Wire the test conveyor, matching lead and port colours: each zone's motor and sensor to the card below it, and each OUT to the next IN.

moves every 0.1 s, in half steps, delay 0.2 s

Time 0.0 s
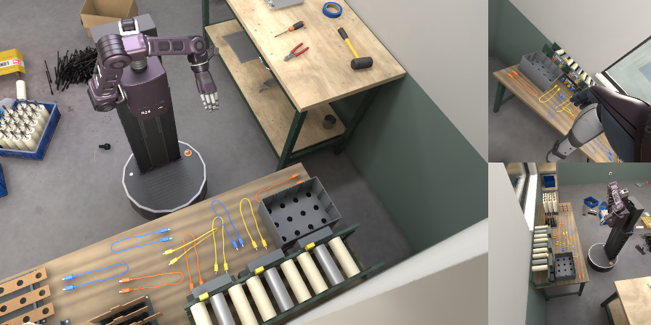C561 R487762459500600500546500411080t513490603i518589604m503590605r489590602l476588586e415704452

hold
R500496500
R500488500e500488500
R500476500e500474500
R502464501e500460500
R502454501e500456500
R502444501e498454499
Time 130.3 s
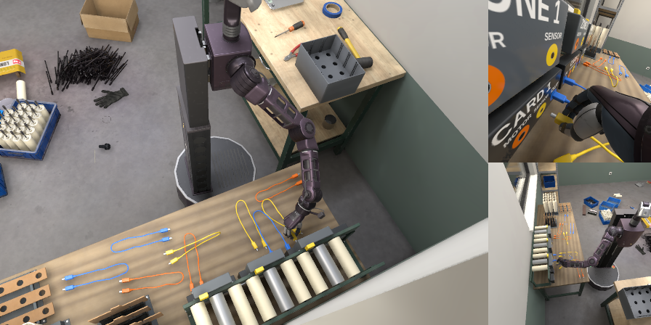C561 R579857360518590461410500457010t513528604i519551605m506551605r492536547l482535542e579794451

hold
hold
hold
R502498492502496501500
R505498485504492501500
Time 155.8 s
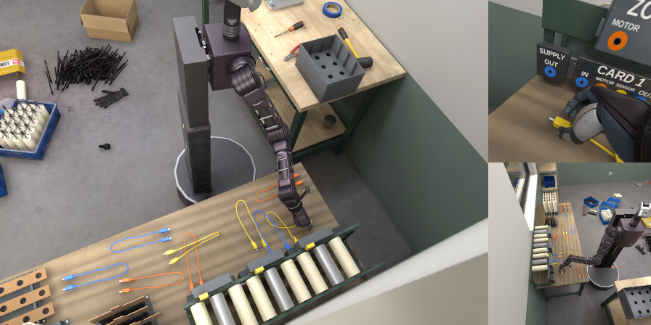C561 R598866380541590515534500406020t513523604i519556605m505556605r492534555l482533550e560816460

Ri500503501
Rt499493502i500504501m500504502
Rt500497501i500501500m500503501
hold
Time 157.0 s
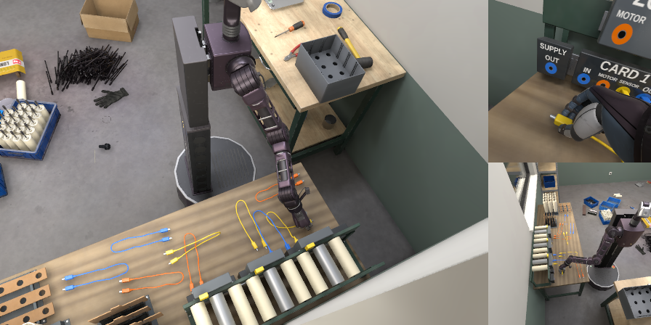C561 R598868380541590514533500406013t512525605i520551606m506551606r492534555l482533550e559816460

R499492502t503521492i499491497m499490496
R499478502i499491497l501500498
R497464501500504500500t502516494i498492497m500491496r500500498l500500498
R492456499500512500500t501513496i498493498m500493497r500500498
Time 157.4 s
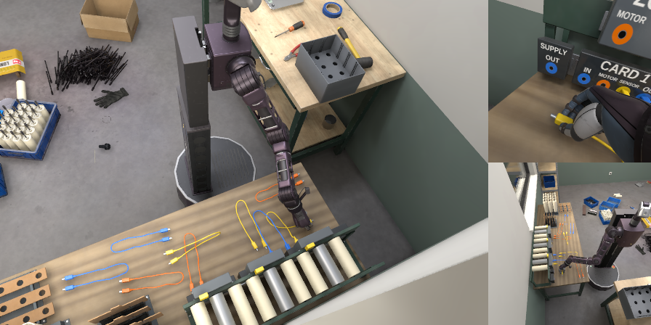C561 R598867380541590515533500406010t513528604i520551605m505551605r492534553l482533548e559816460

R487458496500522500500r500500498l500500498
R482466492500530500500r500500498e532480519
R478472489500534500500r500500498l500501498e536476518
R478474489500536500500t501515495m499492497r500500498
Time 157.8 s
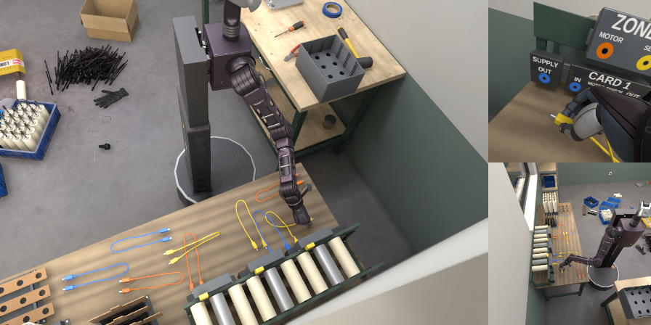C561 R596859380542590510523500403010t513528604i519551605m506551605r492534551l482533546e562814463

R478474491500538500500r500501498l500501498
R476472490499538502500t501514496m499493497
R476472490499538502500t502515495m499492496l500501499
R478474489500538500500t501514495r499501499
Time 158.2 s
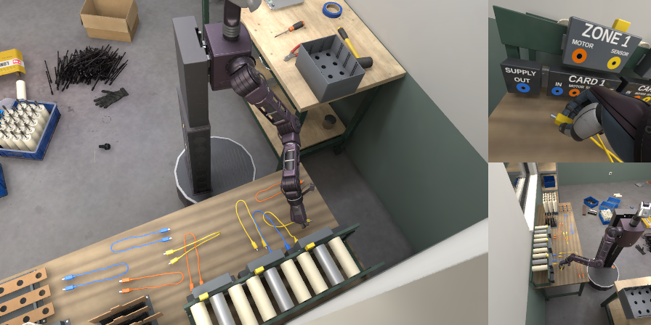C561 R592854377544590499497501400010t512528604i519551605m505551606r492534548l482534544e570809467

R478474489500538500500
R478472489499538502500i500493497m500493497r500501499
R478472489499538502500
R478472489498538499500t501515495r500501500
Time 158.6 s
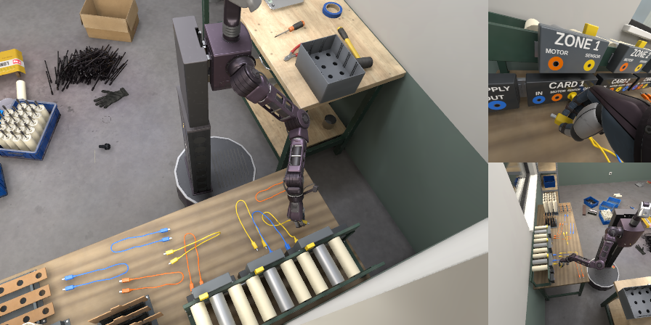C561 R587849374541590488471501404010t512528604i519551605m505550605r491535547l482535543e577802468

R478472489500538500500t501514495i499494498
R478472489500538500500
R478472489500538500500t502515495e536422472
R478474489499538502500t502517494i498492497m499491496e532418466
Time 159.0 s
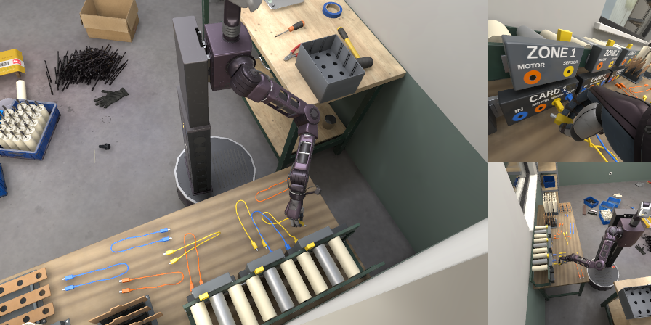C561 R583843371537590477446500416010t512528604i520551605m505551606r492536547l482535543e585791467

R478474489499538502500t501515495i499493498m499492497e524420464
R478472489500538500500t501514496i499494498m500493497e515438467
R478472489500538500500e506466477
R477474488502538501500
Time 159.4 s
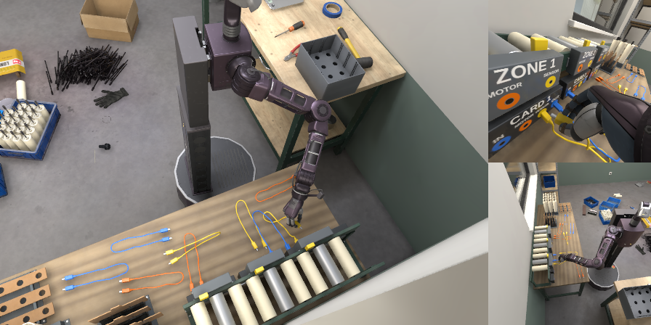C561 R578838368529590468426500433010t512528604i520551605m505551606r492536547l482535543e591775461

R482476484500534500500
R490478474499528502500t501515494i499493497m499492496
R500484466499520502500t501514495i499494498m499493497
R507492465t502516494i499493498m499492496
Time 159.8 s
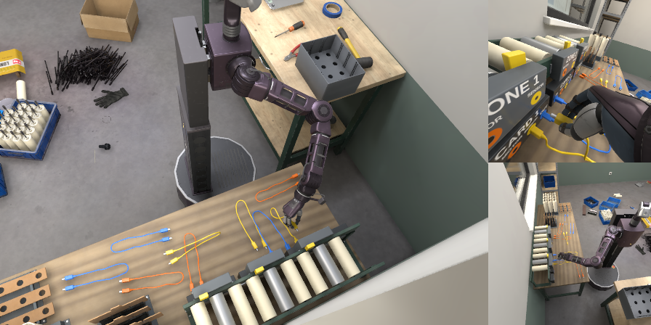C561 R575833364521590462411501454010t512528605i520551605m506551606r492536547l482535543e592772457

R507496473500504500500t502518493i499492497m499491495
R504496487t502515494i499492497m500492496
Rt501513496i499493498m500493497
hold
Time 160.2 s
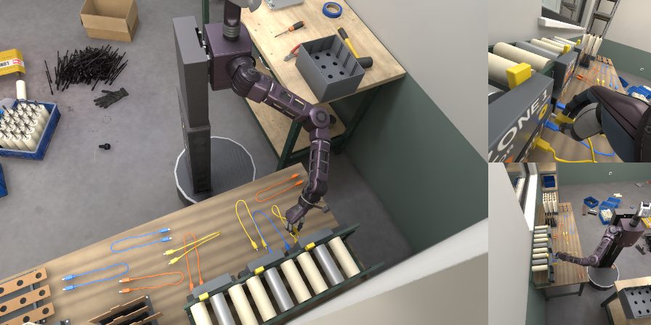C561 R576832358517590461408500460010t513528604i520551605m505551605r492536547l482535543e589776452

hold
Rt501514495i499494498
hold
R502500494504498501500
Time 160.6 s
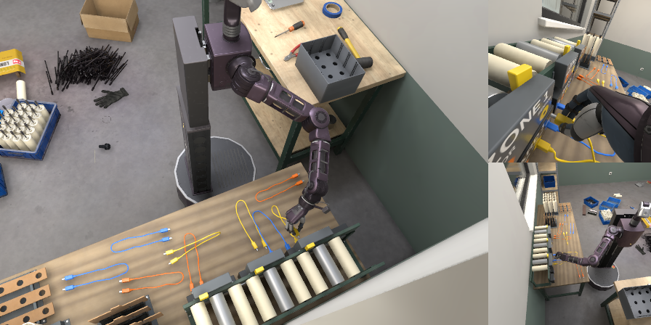C561 R576832358517590461408500460010t512528604i520551605m506551605r492536547l482535543e589776451

R504500489508494502500
R504498487
R503498490504498501500
R502498492
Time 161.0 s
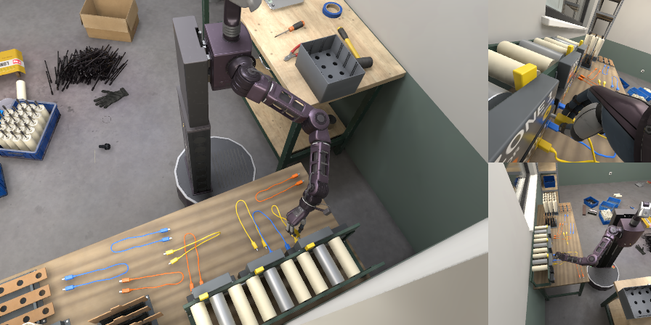C561 R577832356517592464409500458010t513528604i520551605m506551605r492536547l482535543e588775449

R502498494
hold
hold
hold
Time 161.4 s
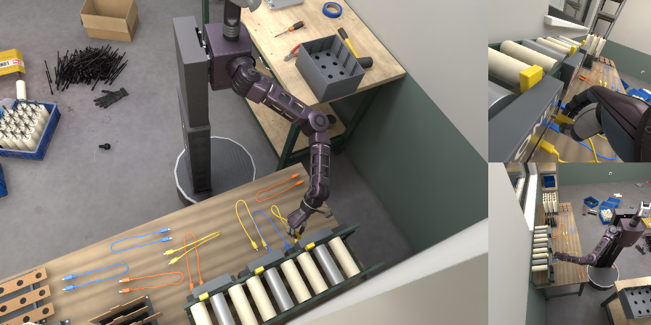C561 R577832354516592465409500458010t512528604i520551605m506551605r492536547l482535543e587775447

R505500497t502516494i498492497m499492496
R508500494t503519493i498491497m499490496
R510500489t504522491i498489496m499489495
R511502485t504525489i499488495m499487494
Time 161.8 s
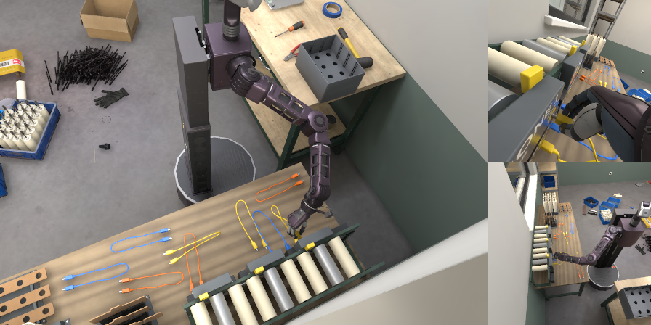C561 R578832354516592465409500458010t512528604i519551605m505551605r492536547l482535543e587776446

R511502487t504526488i499487494
R511500487
R510502489i498487495
R509502490
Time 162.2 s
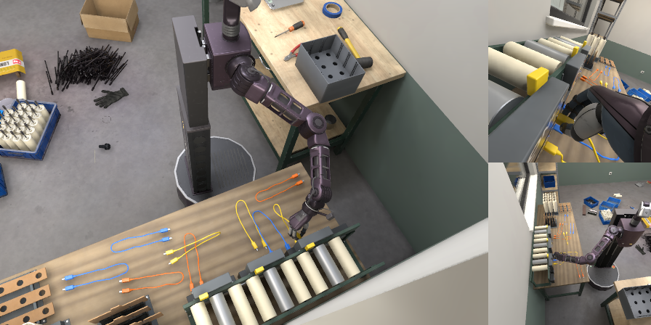C561 R579832352516592465409500458009t511529604i520551604m504551605r492536547l482535543e585776443

R511502493
hold
hold
Rt507524489i498486495m500485493
R508504496t504513496i499493498m500492497
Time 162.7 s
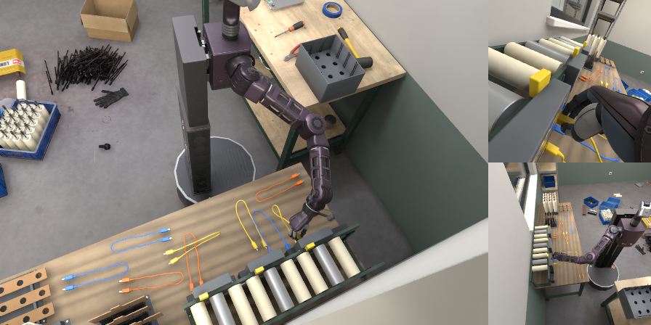C561 R579832352516592465409500458009t510530603i520551605m504551605r492536547l482535543e585777443

R506504502t499500500i500499500m500499500e503496503
R503504505t500498500i500502500m500502500e504496506
Rt500496500i500504500m500504500e503496503
R502494507
R499478510
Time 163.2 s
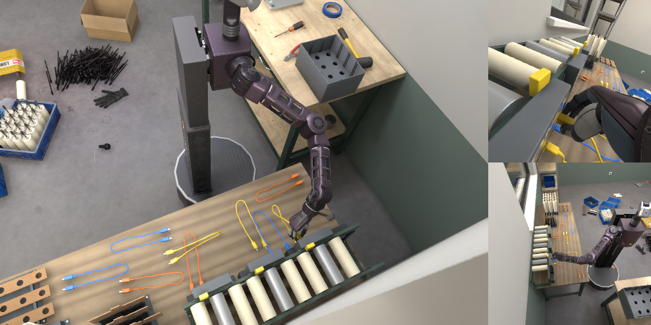C561 R579832352516592465409500458013t510528604i520553605m504554606r492536547l482535543e586776443

R493468516500496500500
R489470522500488500500
R485478527500480500500i500498500
R484490529500472500500t501498500i500499500m501500500r500500501l501498502
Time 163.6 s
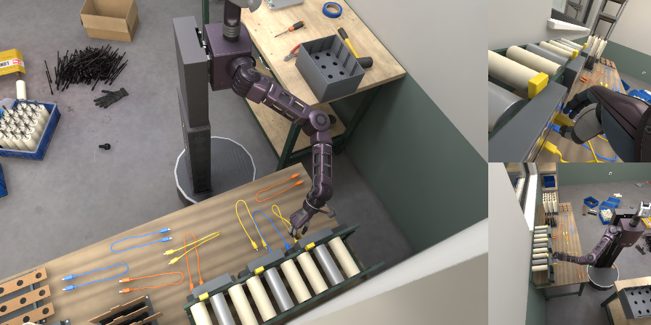C561 R579828354517592465410500456018t510525604i520556605m504556606r492536547l482535543e588773446

R482496530498468499500t502498501r500498505l501498503e517438514
R483498532498466499500i500501500r500499504l500499504e511420497
R478498535500466500500l500499503e505432491
R476500536501466503500r500500502
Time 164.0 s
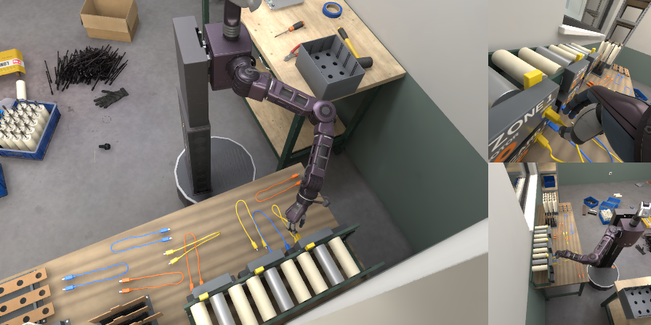C561 R576826360526592470423501437020t512523604i520555605m505556606r492534551l482533546e592759450

R477500532501466503500l500500501
R483498532499464502500r500500502l500500501
R484498530498464499500l500500501
R484498530498464499500r500500502l501500501
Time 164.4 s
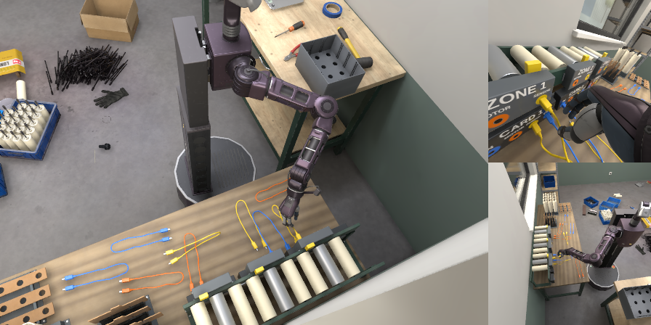C561 R572826367530592476437501422020t512523605i520556605m505556606r492534553l482533548e593760454

R484498529500468500500l501500501
R488498525500472500500l500500501
R489498520500478500500r500499501l500500501
R491498516500482500500
